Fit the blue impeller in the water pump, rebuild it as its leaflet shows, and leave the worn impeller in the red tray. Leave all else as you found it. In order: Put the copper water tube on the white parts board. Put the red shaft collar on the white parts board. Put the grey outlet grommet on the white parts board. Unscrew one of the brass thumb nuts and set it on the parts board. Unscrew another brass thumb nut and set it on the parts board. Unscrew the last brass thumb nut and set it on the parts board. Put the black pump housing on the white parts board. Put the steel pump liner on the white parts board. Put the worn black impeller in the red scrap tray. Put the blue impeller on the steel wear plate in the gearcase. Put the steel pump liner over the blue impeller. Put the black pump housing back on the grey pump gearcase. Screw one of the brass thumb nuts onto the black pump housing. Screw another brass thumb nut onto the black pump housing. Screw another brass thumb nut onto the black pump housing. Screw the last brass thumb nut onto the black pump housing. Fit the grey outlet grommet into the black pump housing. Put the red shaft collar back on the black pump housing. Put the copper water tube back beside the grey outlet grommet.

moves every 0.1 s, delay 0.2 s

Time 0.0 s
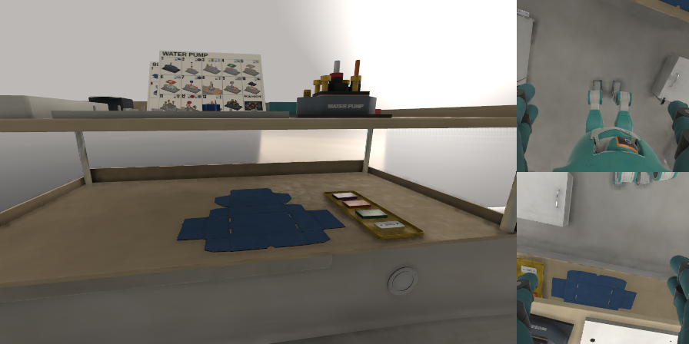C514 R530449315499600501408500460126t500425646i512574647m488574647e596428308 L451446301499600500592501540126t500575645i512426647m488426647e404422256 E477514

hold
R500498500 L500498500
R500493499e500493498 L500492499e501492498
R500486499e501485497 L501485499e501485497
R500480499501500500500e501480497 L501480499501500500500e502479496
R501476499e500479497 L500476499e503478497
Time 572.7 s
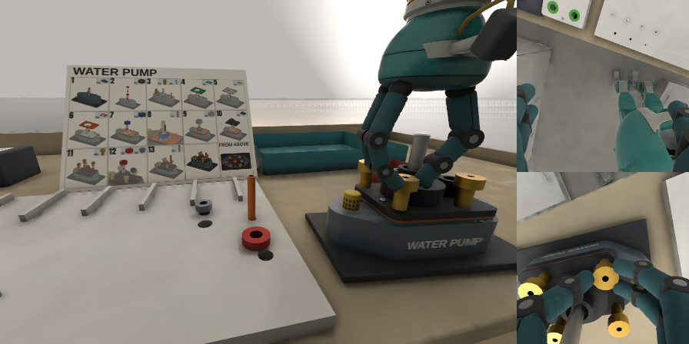C518 R540518306500600500402500519017t500483645i512518646m488517646e614466298 L410448244500600499588501548126t500575645i512426647m488426647e389423181 E471518

R499500499501559499500t500515494i500488496m500489496
R499500499501559499500t500516493
R499500500500559500500i500487495
R499500500500555500500
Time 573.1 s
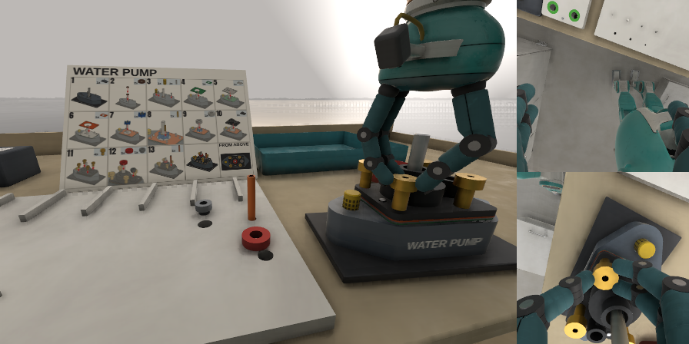C518 R540518306501600500453500588016t500484645i512517646m488516646e614465298 L410447244500600499588501548126t500575645i512426647m488426647e389423181 E471518

R499499500500534500500
R500499500500511500500
Rt500510496i500491497m500493498
R500500500
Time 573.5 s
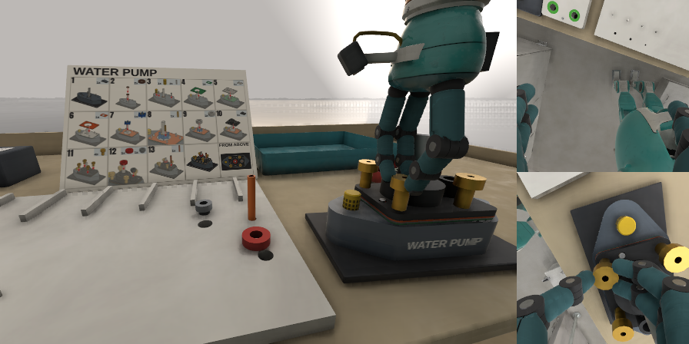C518 R539518306500600500514500599016t500484645i512517646m488516646e614464298 L410448244500600499588501548126t500575645i512426647m488426647e389423181 E471518

Rt500508497i500493498m500495498
R500500500500499500500t500503499i500498499m500498499
R500500500500496500500t500499500i500501500m500501500e499497500
R500500500500483500500t500498500i500502500m500502500e500497500
R500500500500469500500
R501499500500455500500
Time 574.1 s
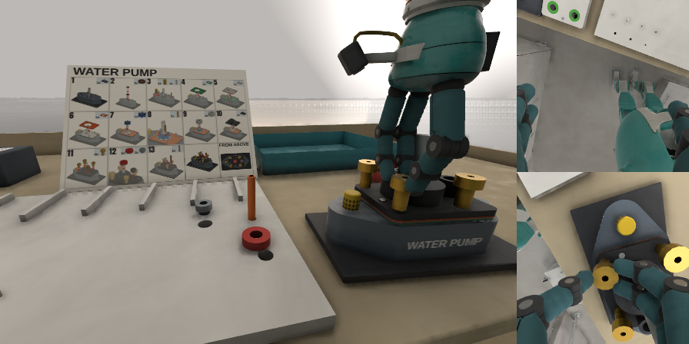C518 R539518306500600500508500600019t500482645i512519646m488517646e614464298 L410448244500600499588501548126t500575645i512426647m488426647e389424182 E471518

R501500500499446500500
R501500501499443500500
R501500501499442501500i500499500
R501500501500441501500
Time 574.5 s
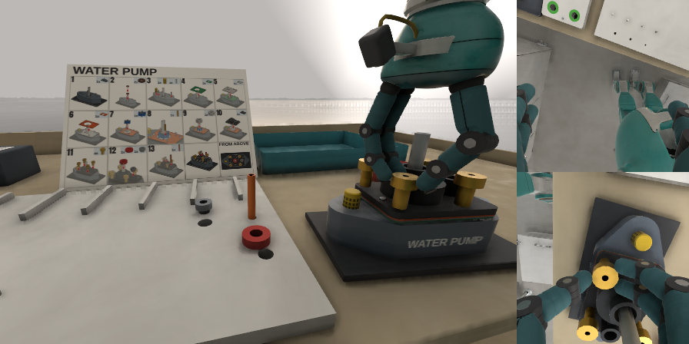C518 R540517306500600500441500581021t500481645i512520646m488519646e614464298 L410447244500600499588501548126t500575645i512426647m488426647e389423182 E471518

R500500501500442500500t500499500i500500501
R500500501500442500500i500501500
R500500501500446500500
R500500500500466500500t500499500m500501500
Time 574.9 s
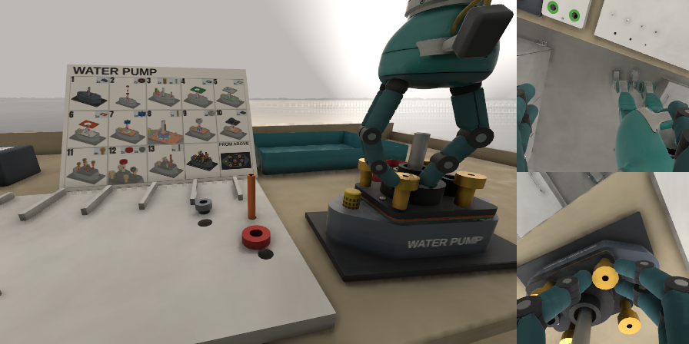C518 R540517306500600500400500505022t500480645i512520647m488519646e614466298 L410447244500600499588501548126t500575645i512426647m488426647e389423182 E471518

hold
hold
hold
R500500500500501500500t500504500i500496500m500496500
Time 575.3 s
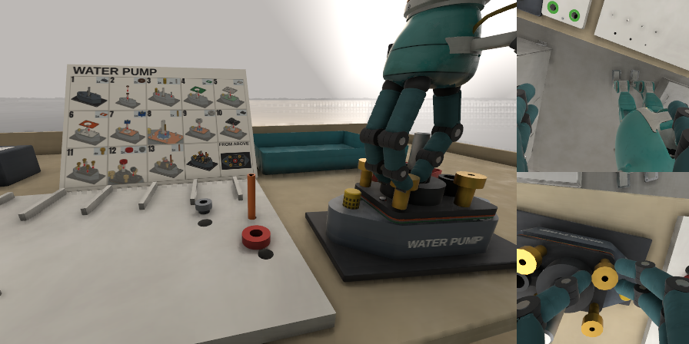C518 R540517306500600500406500465023t500479645i512520646m488520646e614466298 L410447244500600499588501548126t500575645i512426647m488426647e389423182 E471518

R500500500500502500500
R500500500500503500500t500504500i500496500
R500500500500505500500t500502499i500499499m500498499
R500501500500516500500t500509497i500495498m500493498
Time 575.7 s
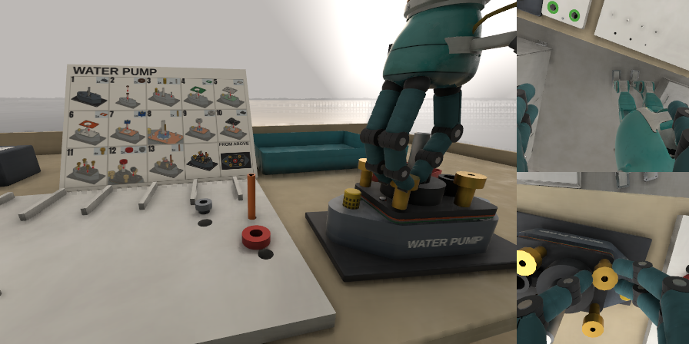C518 R540517306500600500406500467019t500482645i512517646m488518647e614466298 L410447244500600499588501548126t500575645i512426647m488426647e389423182 E471518

R500501500500529500500t500515493i500490496m500488495
R500500499500542500500
R500500499500553499500t500510496i500493498m500492497
R499499499500558499500i500492498m500491498
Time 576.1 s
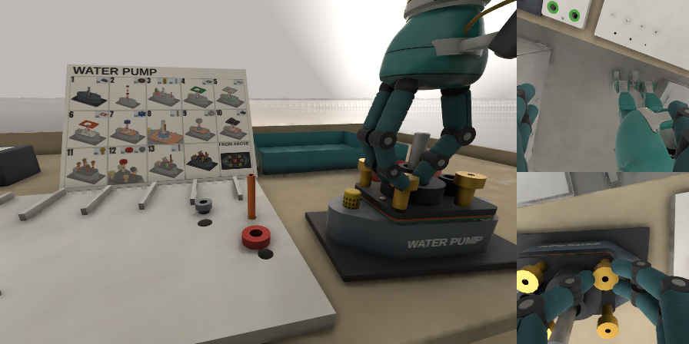C518 R540517306500600500400500508015t500484644i512516645m488516646e614466298 L410447244500600499588501548126t500575645i512426647m488426647e389423182 E471518

R499499499501559500500t500512496i500491497m500490497
R499500499501558500500t500514494i500490496m500488496
R499500499500558500500t500515493i500489496e500494499
R499500500500559500500
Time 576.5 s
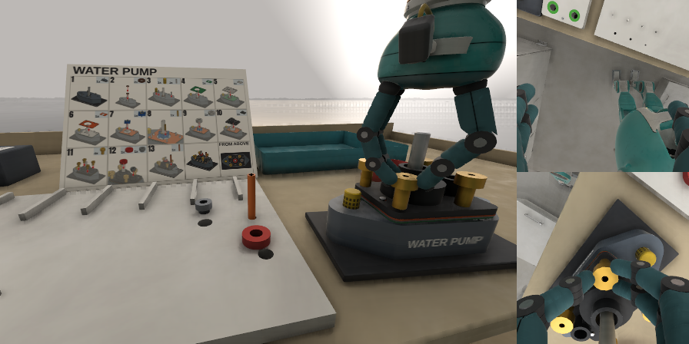C518 R540517306500600500443500582015t500484645i512515646m488516646e614465298 L410447244500600499588501548126t500575645i512426647m488426647e389423182 E471518

R499500500500554499500t500515494
R500500500500534499500
hold
Rt500510496i500493498m500492497
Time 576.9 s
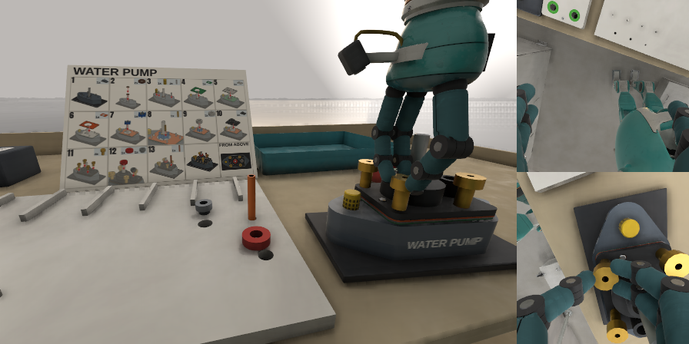C518 R539518306500600499513500599015t500484645i512515645m488516646e614464299 L410447244500600499588501548126t500575645i512426647m488426647e389423182 E471518

R500500500500500500500
hold
Rt500507497i500495498m500494498
R500500500500499500500t500503499i500498499m500498499
R500500500500496500500t500499500i500501500m500501500
R501500500500483500500t500498500i500502500m500502500
